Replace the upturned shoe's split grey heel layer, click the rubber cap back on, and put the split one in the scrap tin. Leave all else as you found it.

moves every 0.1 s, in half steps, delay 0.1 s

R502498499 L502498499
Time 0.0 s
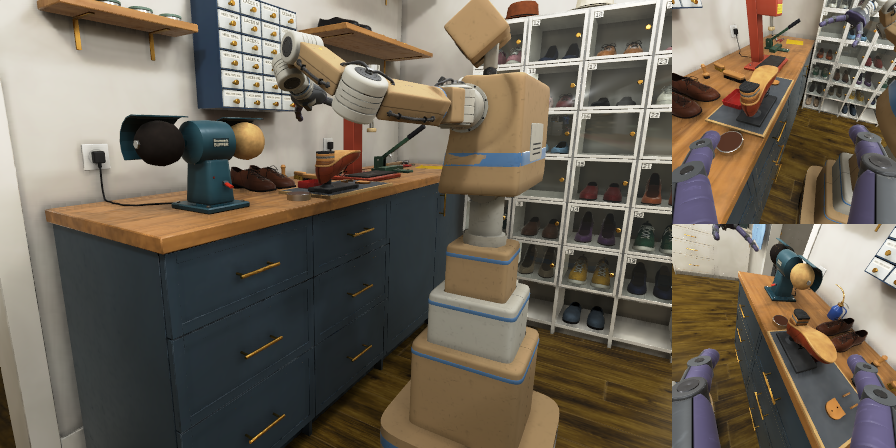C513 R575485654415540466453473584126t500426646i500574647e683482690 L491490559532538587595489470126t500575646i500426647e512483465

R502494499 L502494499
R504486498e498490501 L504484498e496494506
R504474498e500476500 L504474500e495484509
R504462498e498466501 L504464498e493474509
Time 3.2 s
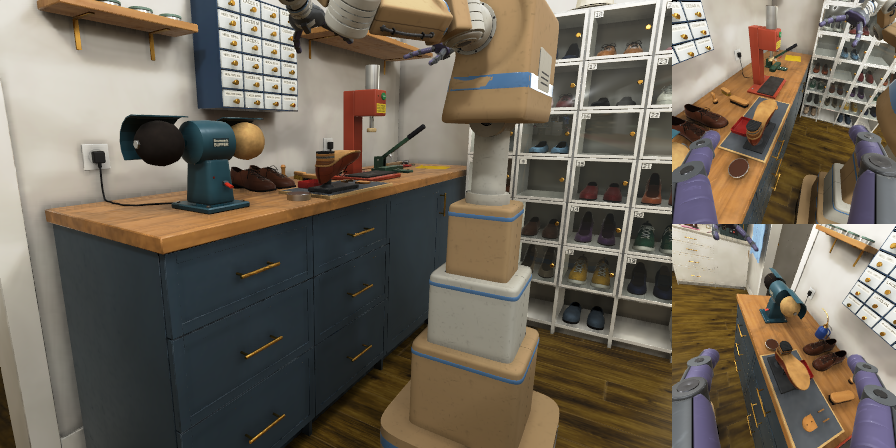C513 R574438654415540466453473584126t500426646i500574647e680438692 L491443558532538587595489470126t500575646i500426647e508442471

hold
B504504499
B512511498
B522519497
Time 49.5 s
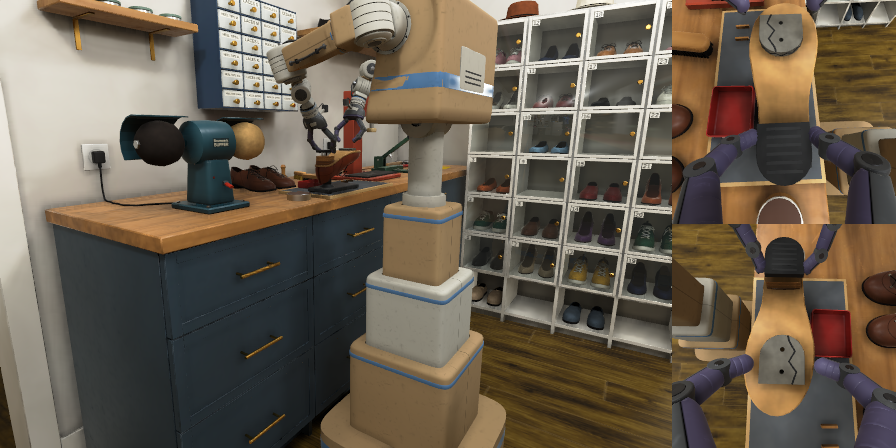C513 R509511666472588462420500560057t500463636i500537636e583439689 L490518639533583545581500442047t500532646i500468646e467456553

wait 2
Lt500476493i500535486
L501500496t500492498i500513497
L501498496t500501500i500499500
Lt500503500i500497500
L503496495t500504500i500496500
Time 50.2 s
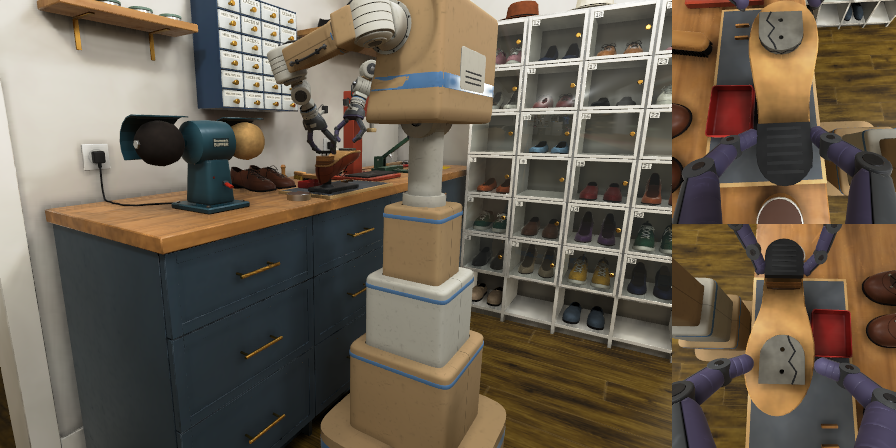C513 R509511666472588462420500560057t500463636i500537636e583439689 L490518639533583545581500442049t500533646i500467646e467456553

L502494494
L498490492
L494484487503500499500t500502500
L492480483t500501500i500499501
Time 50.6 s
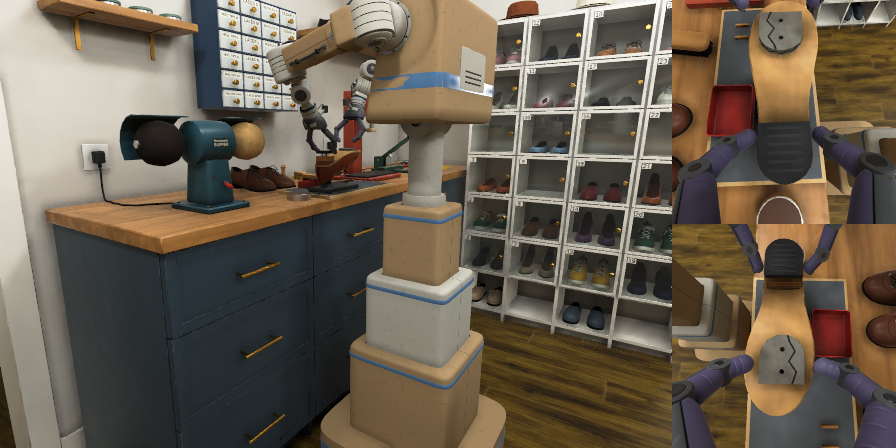C513 R509511666472588462420500560057t500463636i500537636e583439689 L490518638533583545581500442057t500537646i500464646e467456552

R501496496 L492480483
L493480486
L494482487501500498500
L498490489
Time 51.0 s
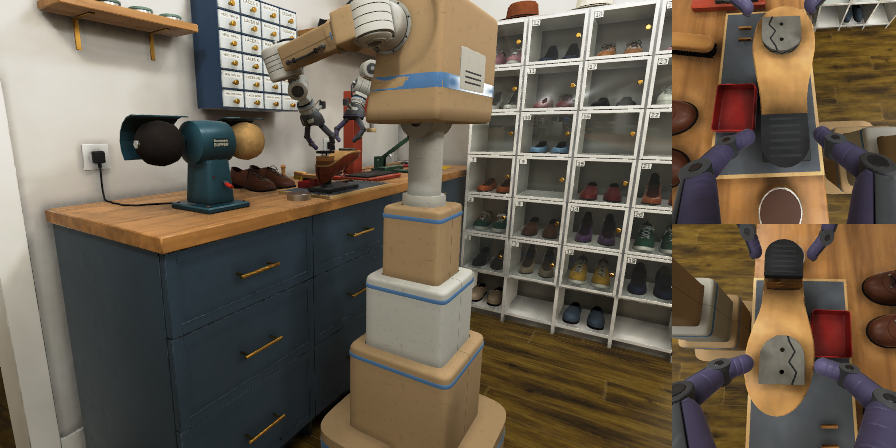C513 R509511666472588462420500560057t500463636i500537636e583439689 L488514636533582546581500442059t500538646i500463647e464455549

L500496493
hold
hold
Lt500488500i500512500
hold
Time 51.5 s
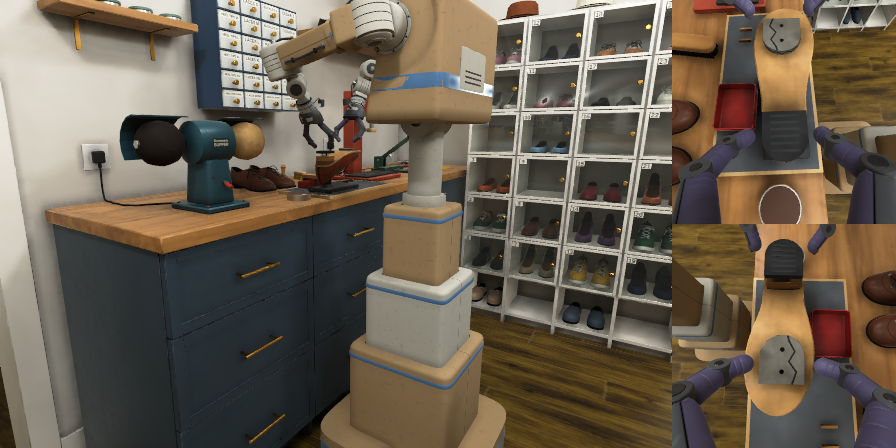C513 R509511666472588462420500560057t500463636i500537636e583439689 L487513635533582547581500442059t500538646i500463647e463455548

Lt500488500i500512500
Lt500488500i500513500
Lt500496499i500506498
Lt500487496i500519494
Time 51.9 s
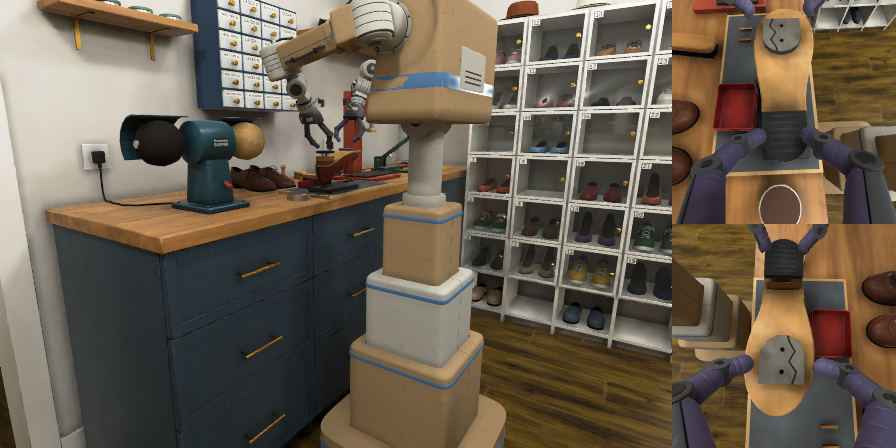C513 R509511666472588462420500560057t500463636i500537636e583439689 L487513635533582547581500442027t500522646i500478647e463455548

Lt500498499i500504499
Lt500488496i500517494
Lt500501502i500496503
Lt500495499i500507498
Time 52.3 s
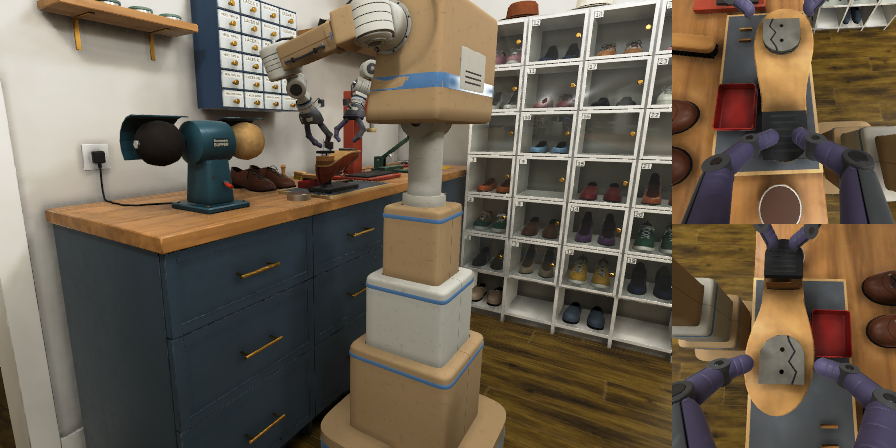C513 R509511666472588462420500560057t500463636i500537636e583439689 L487513635533582547581500442011t500515644i500488644e463455548

Lt500506503i500493504
Lt500503502i500495503
L501500496i500493503
L501508496
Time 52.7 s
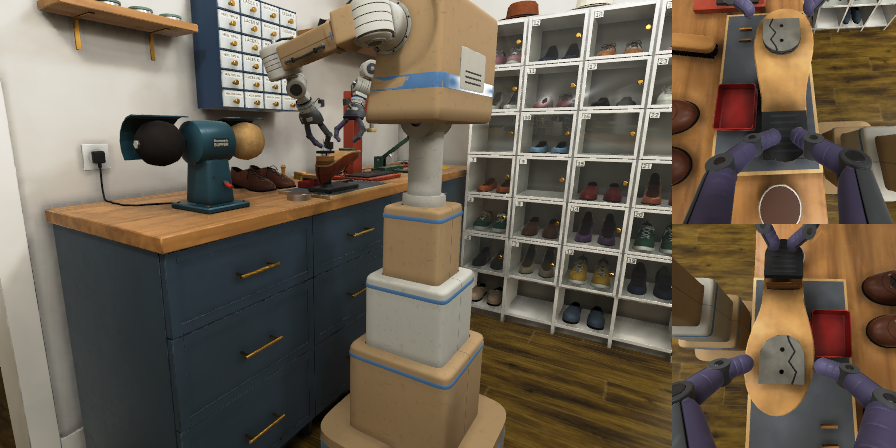C513 R509511666472588462420500560057t500463636i500537636e583439689 L487513635533582547581500442012t500516645i500488646e463455548

L501512496
L501514496
L501516496
L501522496
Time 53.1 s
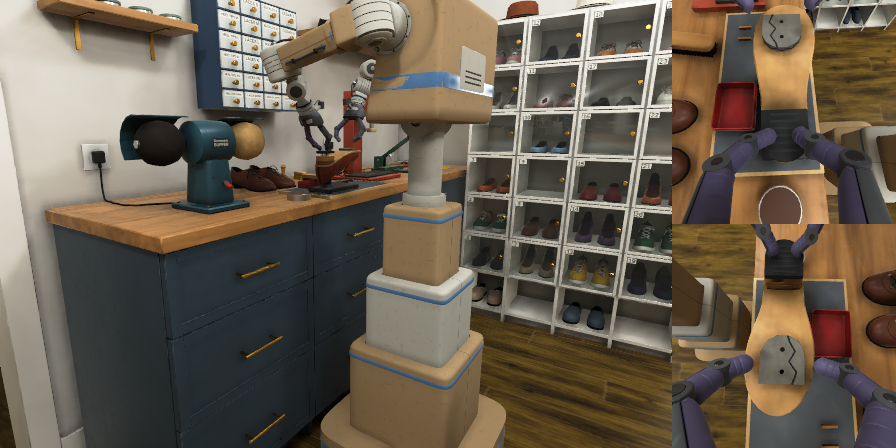C513 R509511666472588462420500560057t500463636i500537636e583439689 L487515635534582547581500442016t500517646i500484646e463456548

L501526496e506504506
L501530496
L501534496
Lt500497499i500505499
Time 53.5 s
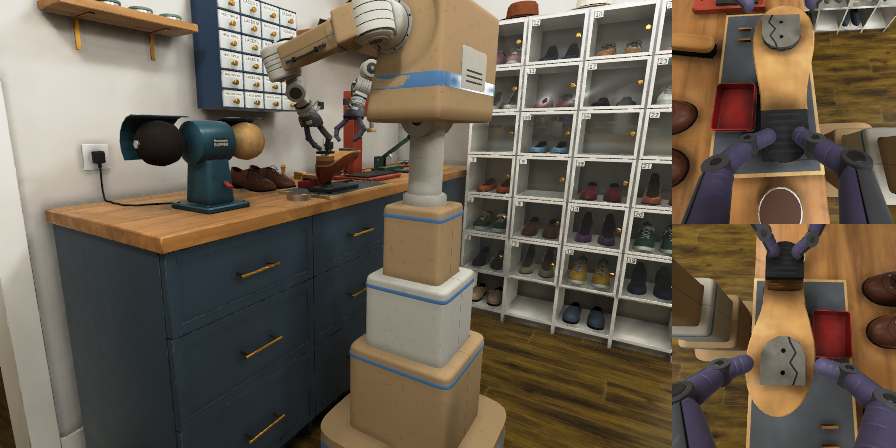C513 R509510665472588462420500560057t500463636i500537636e583438689 L487515635534581548581500441016t500517645i500484646e463456548

Lt500493498i500510497
Lt500489496i500516494
Lt500485495i500521491
L495526497t500493500i500509497
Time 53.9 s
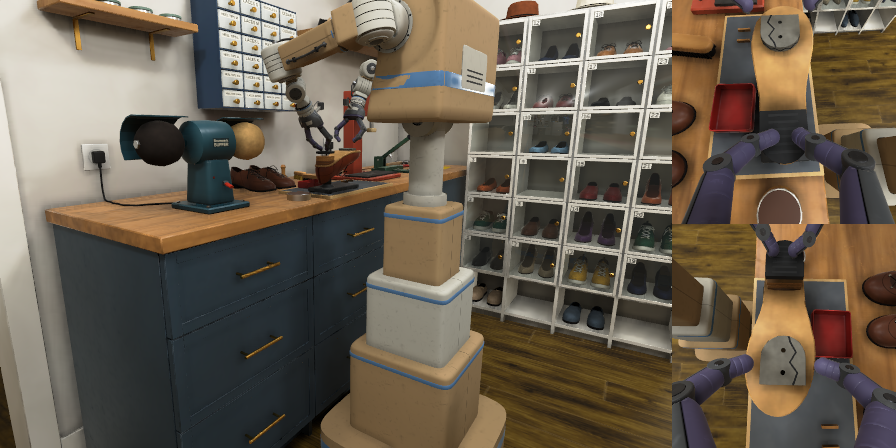C513 R510511665472588462420500560057t500463636i500537636e582438689 L488516635535581547581499441007t500514643i500491643e464456548

L491518499t500521509i500475510
L491508499t500552507i500439510
L496498499t500557503i500431504
L506494494t500559495i500435495
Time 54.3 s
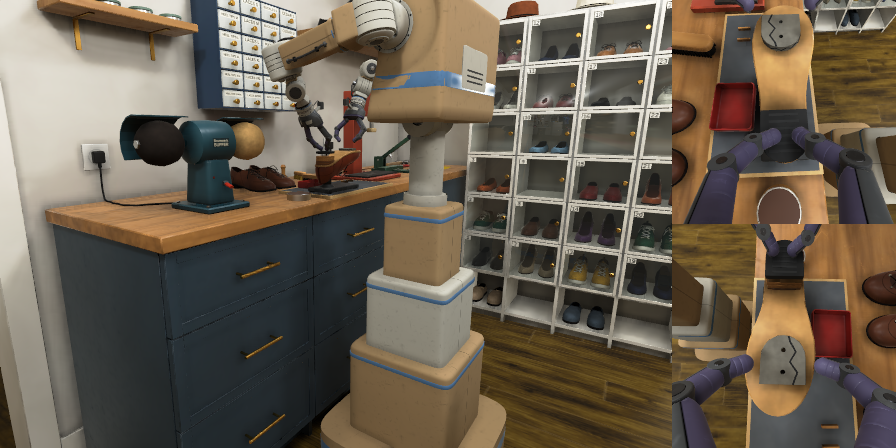C513 R509511666472588462420500560057t500463636i500537636e582438689 L487514635535581547581499441042t500537651i500478650e463455549

L505488496t500525494i500451490
L503482495t500508497i500485495
Li500500501
Lt500498501
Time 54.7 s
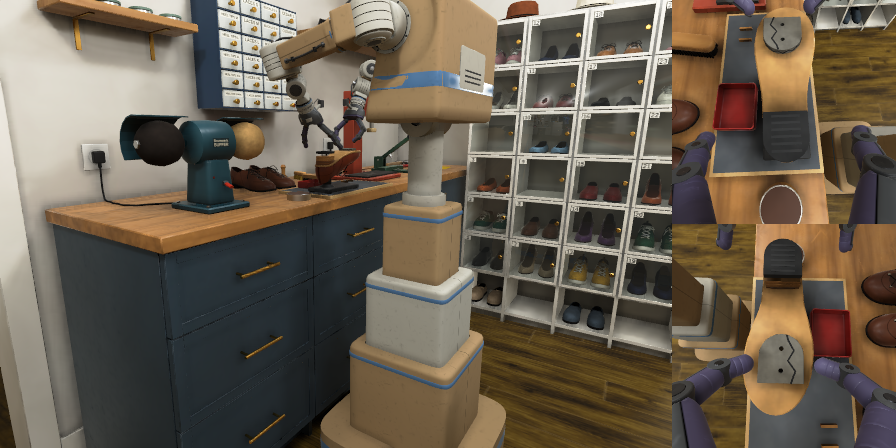C513 R509511666472588462420500560057t500463636i500537636e583438689 L487513635533582546581500442126t500576645i500421644e463454548

Li500504502
hold
R502502497
R502510497
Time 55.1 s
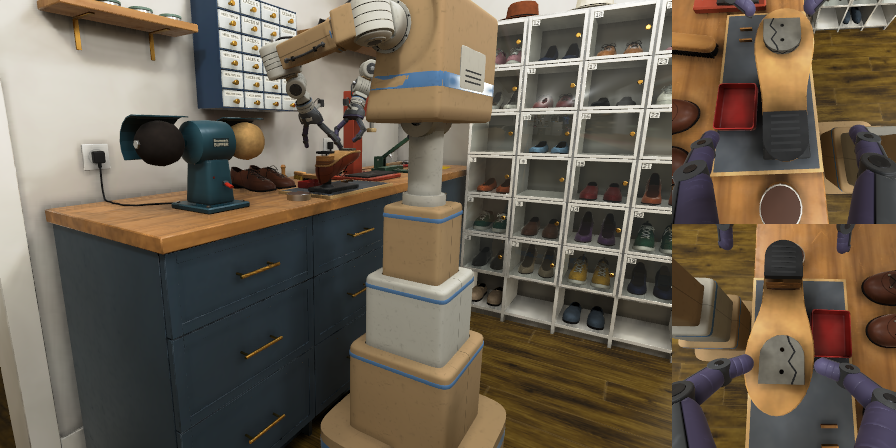C513 R509511666472588462420500560057t500463636i500537636e583438689 L487513635533582547581500442126t500575646i500426647e463454548

R501520496
R501526496501498498500
R501526496
R502520497
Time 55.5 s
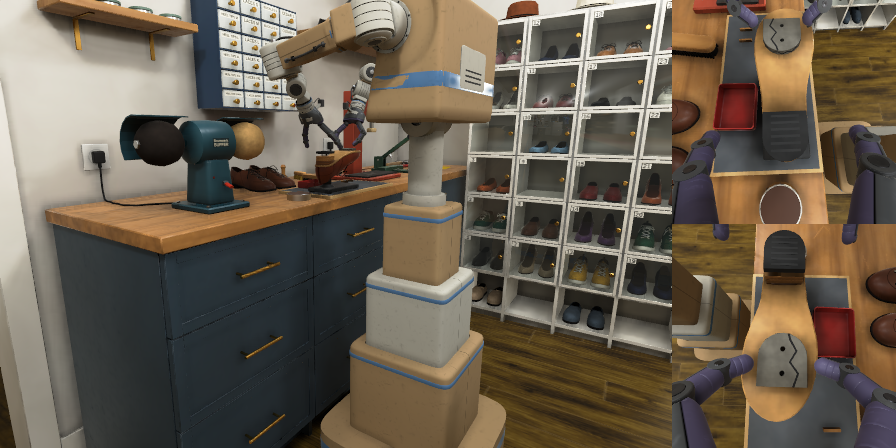C513 R509515666473588462420501560057t500463636i500537636e582440689 L487513635533582547581500442126t500575646i500426647e463454548

R502512497
hold
hold
hold
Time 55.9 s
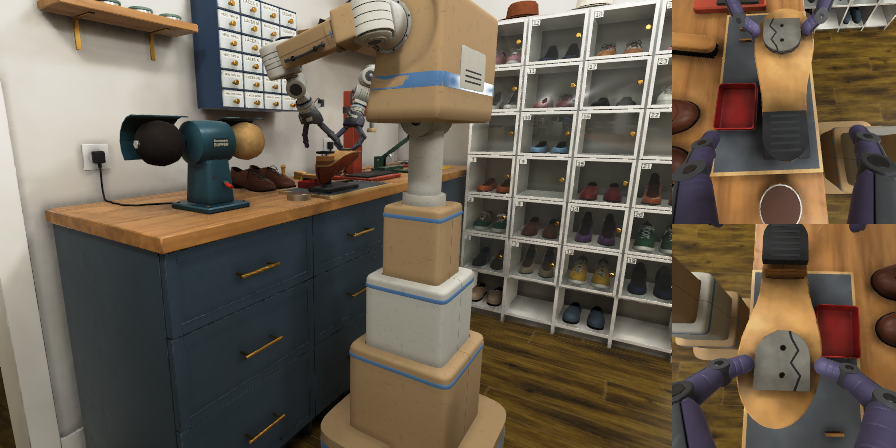C513 R509518666473588462420501559057t500463636i500537636e582442689 L487513635533582547581500442126t500575646i500426647e463454548

Rt500503498i500495494
Rt500506494 L502496497
Ri500495495
Rt500502498i500500501
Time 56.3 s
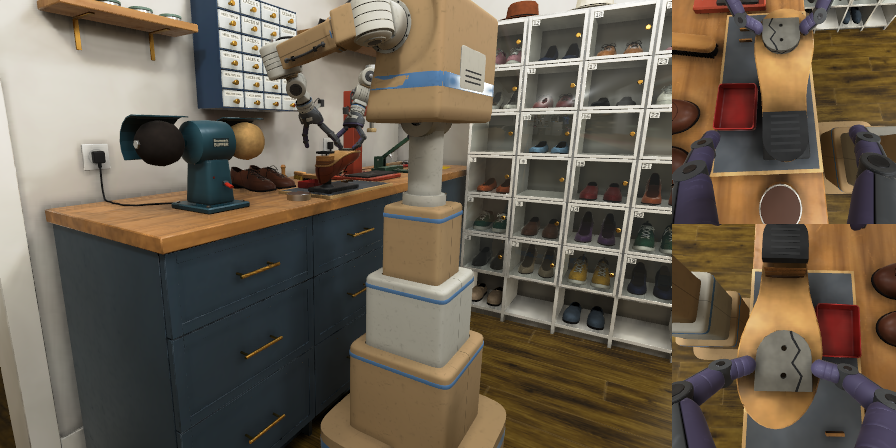C513 R509518666473588462420501560049t500467632i500533631e582442689 L487513635533582546581500442126t500575646i500426647e463454548

Rt500500504i500494500
hold
Rt500501501i500494497
Rt500503498
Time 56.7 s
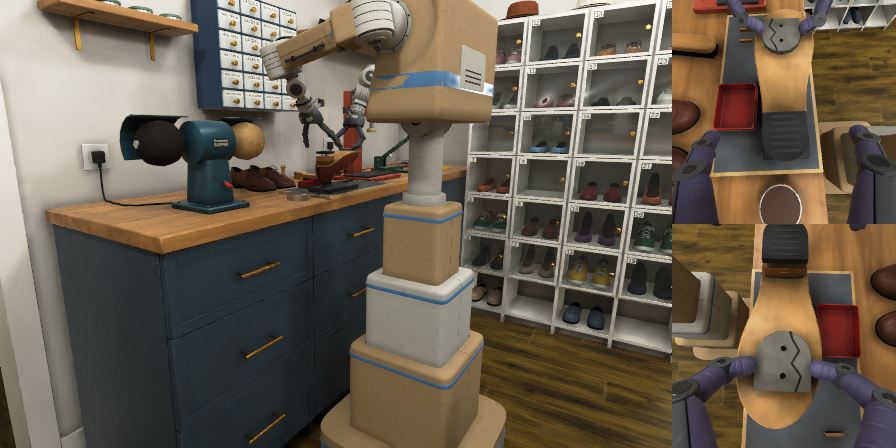C513 R509518666473588462420500560047t500466634i500530632e582442689 L487513635533582547581500442126t500575646i500426647e463454548

Rt500505495i500494498
Rt500506496i500494498
Ri500492498
R501496496 L501496496
R501488496t500506497i500490497 L502486494
